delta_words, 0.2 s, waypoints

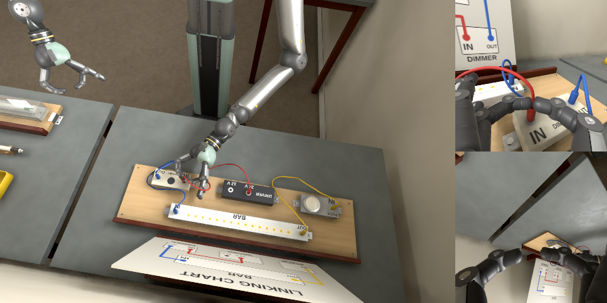R -464 659 541, 24 84 -49, 82 10 57, 22, tips 0 -21 129, 23 103 129, 0 19 131, -23 103 129. L -100 786 291, -60 16 -79, -80 -2 60, 0, tips 0 11 129, 23 -81 144, 0 -6 130, -23 -78 145. Base. Camera 1722, 6 89 46, 100 -6 0

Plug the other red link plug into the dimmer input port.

R near 1 tipaway 0 open 1t500500500i500500500m500500500r500500500 L right 2 down 13 away 2 tipaway 0t500488492m500518488r500500500 B500500500
